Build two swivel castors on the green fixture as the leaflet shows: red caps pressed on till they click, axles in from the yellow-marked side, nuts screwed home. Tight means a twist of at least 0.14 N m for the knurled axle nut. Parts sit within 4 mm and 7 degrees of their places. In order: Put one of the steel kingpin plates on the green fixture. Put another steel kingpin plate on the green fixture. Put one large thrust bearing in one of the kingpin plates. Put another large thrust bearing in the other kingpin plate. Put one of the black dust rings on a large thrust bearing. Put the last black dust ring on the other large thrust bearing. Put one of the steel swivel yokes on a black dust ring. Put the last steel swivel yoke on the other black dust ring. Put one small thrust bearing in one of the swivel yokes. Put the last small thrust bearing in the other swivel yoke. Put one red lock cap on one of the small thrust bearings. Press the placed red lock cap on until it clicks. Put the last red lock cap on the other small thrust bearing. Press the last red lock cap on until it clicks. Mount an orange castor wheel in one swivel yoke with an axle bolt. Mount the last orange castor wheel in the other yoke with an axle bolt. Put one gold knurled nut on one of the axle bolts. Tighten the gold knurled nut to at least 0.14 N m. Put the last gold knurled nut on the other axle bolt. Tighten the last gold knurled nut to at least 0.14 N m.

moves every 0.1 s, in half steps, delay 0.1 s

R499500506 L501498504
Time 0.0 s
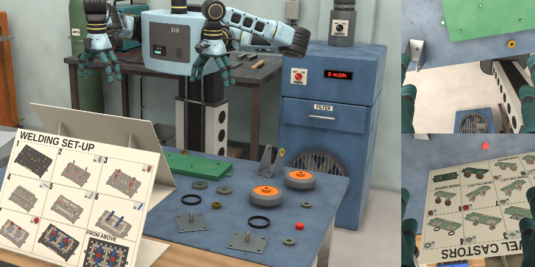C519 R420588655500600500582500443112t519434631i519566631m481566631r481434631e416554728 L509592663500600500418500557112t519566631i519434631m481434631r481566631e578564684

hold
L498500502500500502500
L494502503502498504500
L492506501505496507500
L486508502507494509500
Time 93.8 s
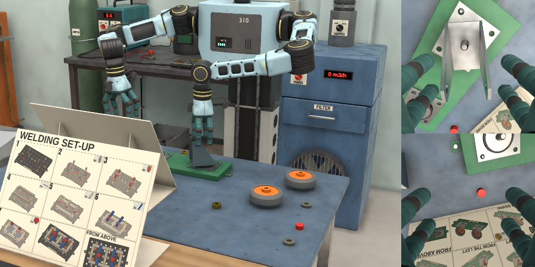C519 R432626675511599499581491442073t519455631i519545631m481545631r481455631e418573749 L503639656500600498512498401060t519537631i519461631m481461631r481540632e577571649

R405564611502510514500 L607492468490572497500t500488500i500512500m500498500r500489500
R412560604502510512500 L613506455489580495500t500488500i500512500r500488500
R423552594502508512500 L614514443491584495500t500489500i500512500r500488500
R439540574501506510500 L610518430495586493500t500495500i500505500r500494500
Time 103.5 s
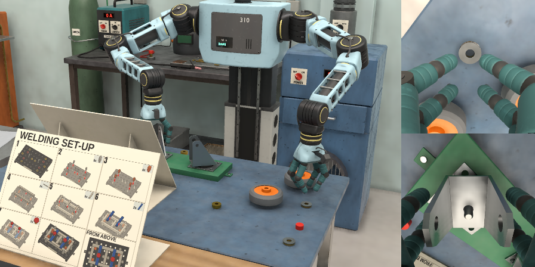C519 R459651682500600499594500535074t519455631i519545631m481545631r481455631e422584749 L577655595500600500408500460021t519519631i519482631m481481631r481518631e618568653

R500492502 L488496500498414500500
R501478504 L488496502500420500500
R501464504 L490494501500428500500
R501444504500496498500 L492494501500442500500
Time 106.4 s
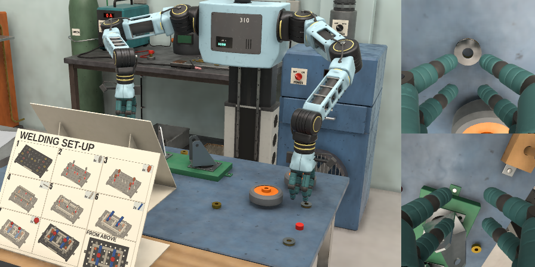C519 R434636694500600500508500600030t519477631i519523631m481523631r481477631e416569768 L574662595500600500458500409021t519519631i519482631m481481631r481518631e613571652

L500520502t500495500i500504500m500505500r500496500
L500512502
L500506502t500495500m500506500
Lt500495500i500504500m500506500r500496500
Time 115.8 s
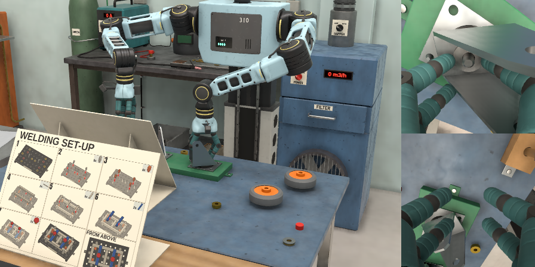C519 R434636695500600500507500600030t519477631i519523631m481523631r481477631e416568768 L504657662500600500401500489025t519520631i519479631m481479631r481520631e573571650

L504446501
L506426497
L511416495502496500500
L528422482504492498500
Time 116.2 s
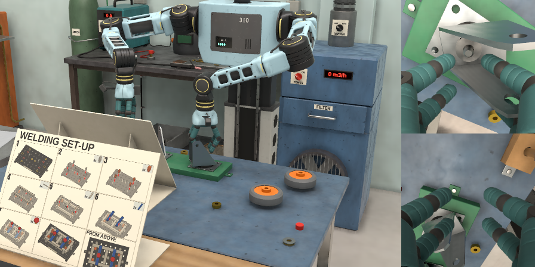C519 R434636695500600500507500600030t519477631i519523631m481523631r481477631e416568768 L504649662500600500401500489025t519520631i519479631m481479631r481521631e575567649

L548438468505484493500t500499500i500502500m500502500r500498500
L576466446507476491500t500496499i500507498m500507498r500493498
L600490429509470489500t500494498i500510497m500510497r500490497
L618510416510464487500t500494498i500510497m500509497r500491497
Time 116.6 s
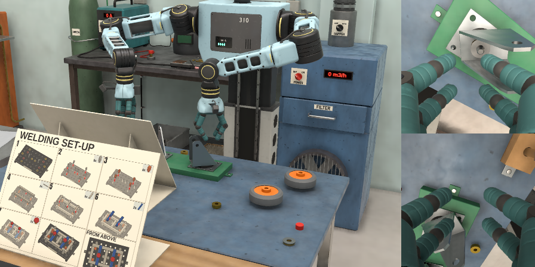C519 R434636695500600500507500600030t519477631i519523631m481523631r481477631e416568768 L510638658502600502402502481022t519519631i519481631m481481631r481519631e582562647

L626520410510460487500t500501501i500497501m500497501r500503501
L627524407509458489500
L627526407509460491500
L629526407507460493500r500503501e578500514
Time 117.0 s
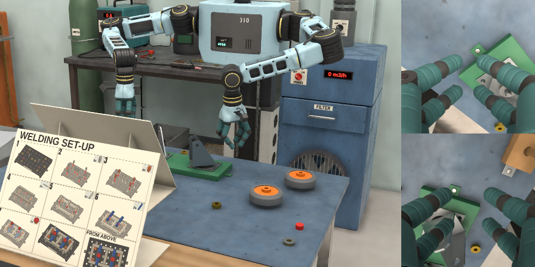C519 R434636695500600500507500600030t519477631i519523631m481523631r481477631e416568768 L530640643507599509409510461015t519517631i519485630m481485630r481516630e599562647

L629526407505460495500t500501500
L632526409501460496500
L632526411500460498500
L632526413498460498500
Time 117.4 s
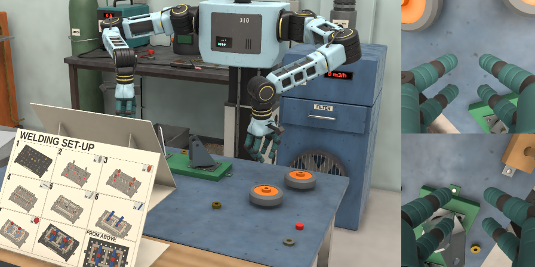C519 R434636695500600500507500600030t519477631i519523631m481523631r481477631e416568768 L551645628507599515420515441020t519518631i519482631m481482631r481518631e612563650

L634524412496460501500
L634522412492462501500
L634522414488462502500
L635520416486460500500
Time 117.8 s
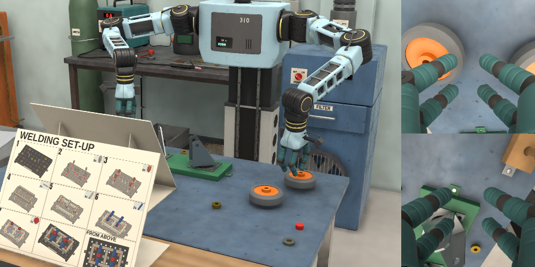C519 R434636695500600500507500600030t519477631i519523631m481523631r481477631e416568768 L573649613503599515436514424021t519518631i519482631m481482631r481518631e622564654

L633520421482460500500
L624518426482462500500
L611514436482468498500
L586510449484474498500e502504500
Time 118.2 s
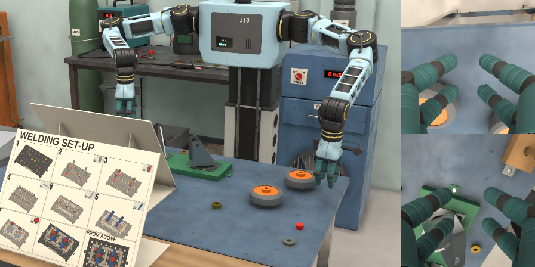C519 R434636695500600500507500600030t519477631i519523631m481523631r481477631e416568768 L596653599500600508455507411021t519519631i519482631m481482631r481518631e627566657

L562506464488482498500
L534502480492488499500
hold
hold
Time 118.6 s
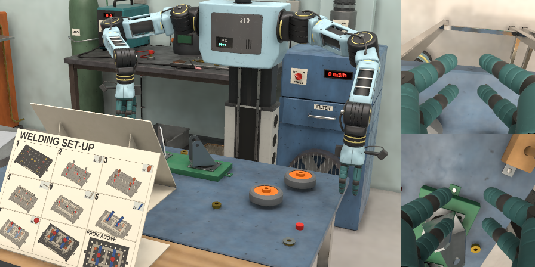C519 R434636695500600500507500600030t519477631i519523631m481523631r481477631e416568768 L608654592500600501466501406021t519518631i519482631m481482631r481518631e627566658

hold
hold
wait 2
L497498504
hold
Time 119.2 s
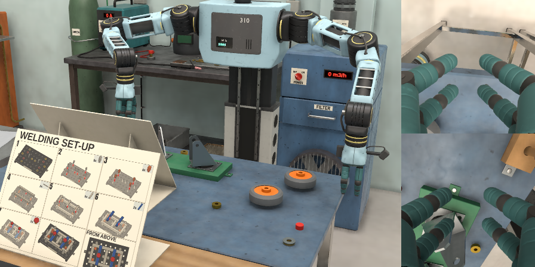C519 R434636695500600500507500600030t519477631i519523631m481523631r481477631e416568768 L608654591500600500467500405021t519518631i519482631m481482631r481518631e628566658

L497498504
hold
hold
hold
B502502496
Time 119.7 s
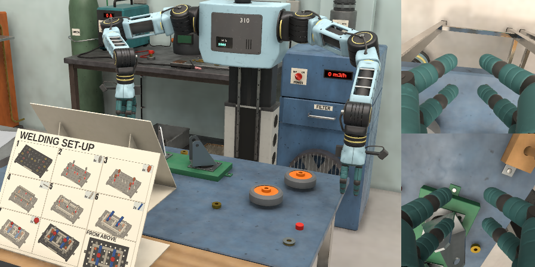C519 R434636695500600500507500600030t519477631i519523631m481523631r481477631e416568768 L608654592500600500467500405021t519518631i519482631m481482631r481518631e628566658

B509508484
B518516467
B526524451
B532529440
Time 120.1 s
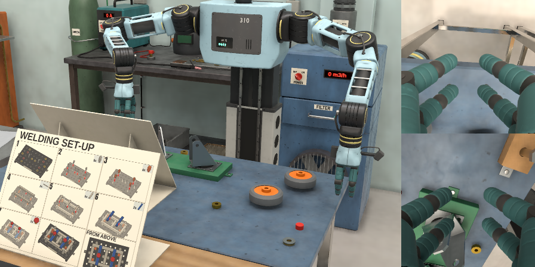C519 R433636696500600500512500599030t519477631i519523631m481523631r481477631e418568769 L601653585500600499463499407021t519518631i519482631m481482631r481518631e624566649

B536532434
B537532433
B534529438
B528524448
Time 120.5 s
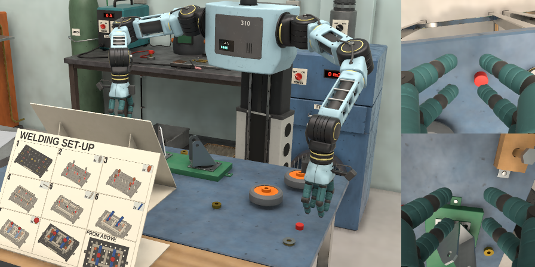C519 R429636698500600500530500595030t519477631i519523631m481523631r481477631e428568773 L573655557500600500446500416021t519519631i519482631m481482631r481518631e608566617

B520518463
B510510480
hold
hold
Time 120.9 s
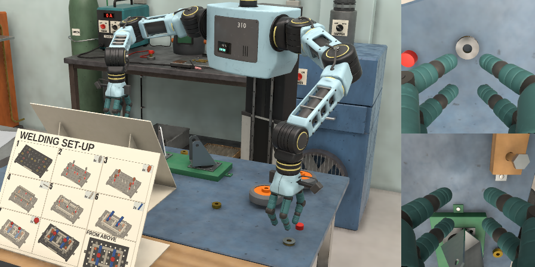C519 R426636700500600501541500591030t519477631i519523631m481523631r481477631e434568776 L553655543500600500437500423021t519519631i519482631m481482631r481518631e596566599

hold
hold
hold
hold
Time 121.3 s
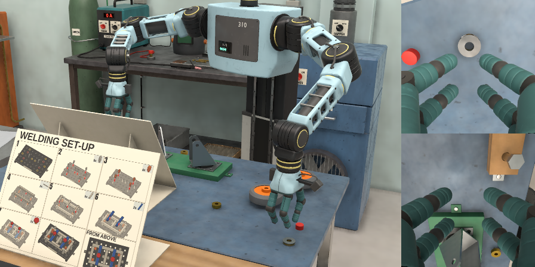C519 R427636701500600500541500591030t519477631i519523631m481523631r481477631e434568776 L553654544500600500437500423021t519518631i519482631m481482631r481518631e595566599

hold
hold
hold
hold
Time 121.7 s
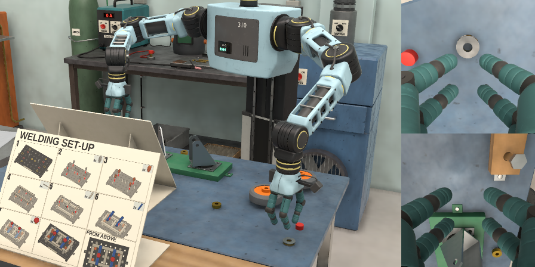C519 R427636701500600500541500591030t519477631i519523631m481523631r481477631e434568776 L553654544500600500437500423021t519518631i519482631m481482631r481518631e595566599

hold
L500508502
L501520504
L499534504
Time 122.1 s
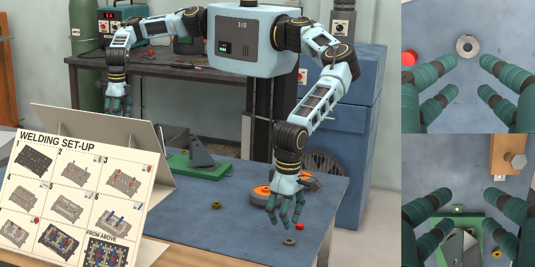C519 R426636700500600500541500591030t519477631i519523631m481523631r481477631e434568776 L553655544500600500437500423021t519518631i519482631m481482631r481518631e595566599

L497544506
L497546504
L499540504
L500530502
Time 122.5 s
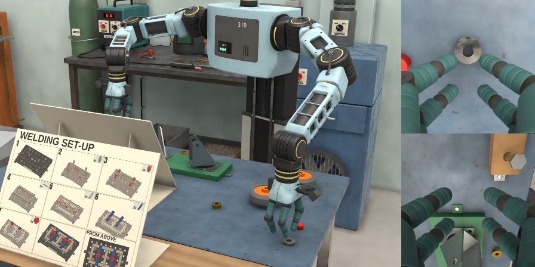C519 R427636701500600500541500591030t519477631i519523631m481523631r481477631e434568776 L553661544500600500437500423021t519518631i519482631m481482631r481518631e592570599

L500520502t500495500i500505500m500505500r500495500
L502512502
Lt500495500i500505500
Lt500495500i500505500m500505500r500495500
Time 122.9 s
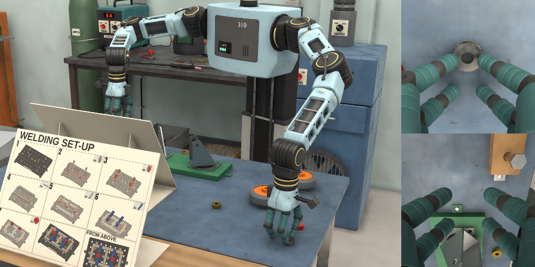C519 R427636701500600500541500591030t519477631i519523631m481523631r481477631e434568776 L553665544500600500437500423016t519516631i519483631m481484631r481516631e590572599

Lt500499500i500501500m500505500r500495500
L500506502
Li500501499m500505500r500495500
Lm500505500r500495500
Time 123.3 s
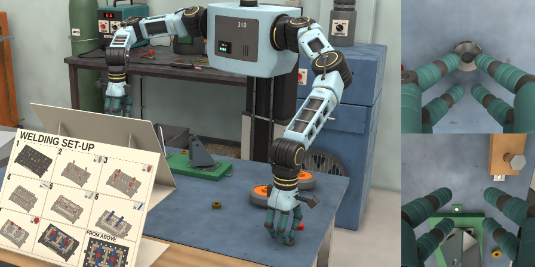C519 R426636701500600500541500591030t519477631i519523631m481523631r481477631e434568776 L553665544500600499437500423014t519514632i519484632m481489631r481511631e590572599

Lm500505500r500495500
Lt500498499i500502499m500501499r500499499
Lt500495498i500507498m500505497r500495497
Lt500494498i500510497m500508496r500492496
hold
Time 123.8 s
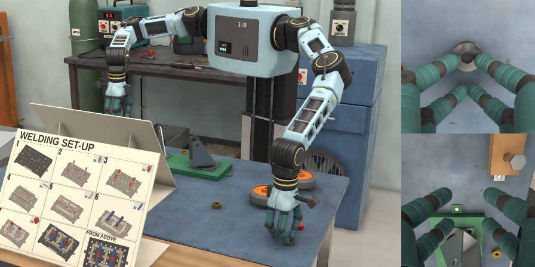C519 R426636701500600500541500591030t519477631i519523631m481523631r481477631e434568776 L553665544501600499437500423014t519514631i519484631m481494630r481506630e590572599

Lm500507497r500493497
hold
L502502502
L502498504
L497488508502504502500
L488478520504510499500
L471466538508520497500
L450460565513532494500
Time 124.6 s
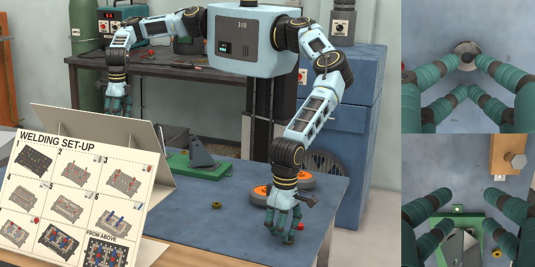C519 R426636700500600500541500591030t519477631i519523631m481523631r481477631e434568776 L552665545500600500436500423014t519514631i519484631m481494630r481506630e591571599

L426460588519544494500
L411462608523556493500
L400466621523562493500
L397466630523566493500e443490493
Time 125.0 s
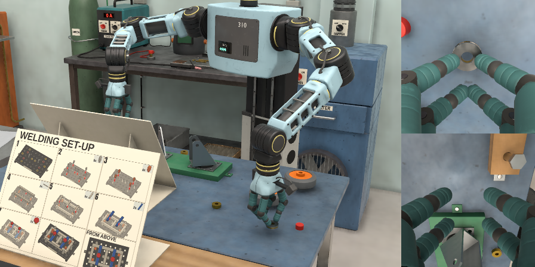C519 R427636701500600500541500591030t519477631i519523631m481523631r481477631e434568776 L542658558505600509420509441014t519514631i519484631m481494630r481506630e590568599

L396468634522566495500e437490496
L398468634520568496500
L398468636516568498500
L400466638512568500500
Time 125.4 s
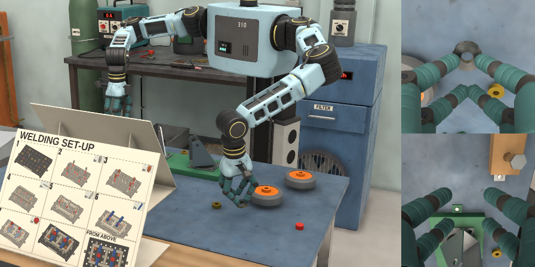C519 R426636701500600500541500591030t519477631i519523631m481523631r481477631e434568776 L524653579513598517404517476014t519514631i519484631m481494630r481506630e581566598

L402466637510566503500
L405464639508566503500
L407464639507566505500
L409464641503566506500e405488526
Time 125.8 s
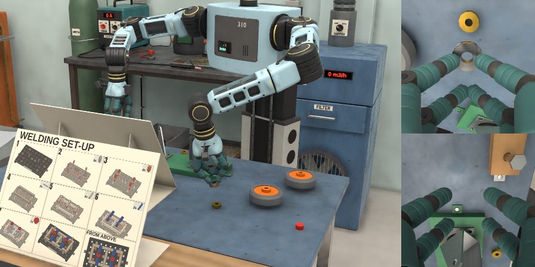C519 R426636701500600500541500591030t519477631i519523631m481523631r481477631e434568776 L507648602519597516403517515014t519514631i519484631m481494630r481506630e568566599

L411466642503566508500
L415466644501566510500
L418466645502566512500
L422466647502564516500
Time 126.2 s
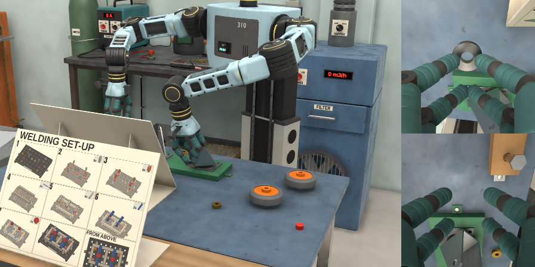C519 R426636701500600500541500591030t519477631i519523631m481523631r481477631e434568776 L492642625521597510415514551014t519514631i519484631m481494630r481506630e551564604

L426466648502564518500
L430468650503562520500
L434470649501560520500
L438472647501558522500
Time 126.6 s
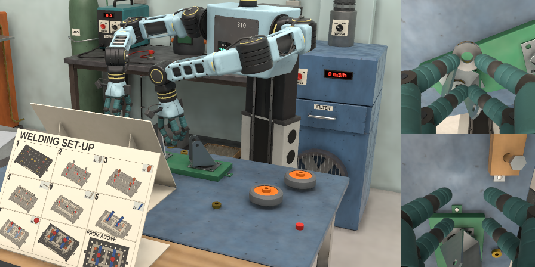C519 R426636701500600500541500591030t519477631i519523631m481523631r481477631e434568776 L478637649515599503439507579014t519514631i519484631m481494630r481506630e536563613

L446480634501554520500
L456490614501546520500
L470500584502534514500
L483508555501520510500
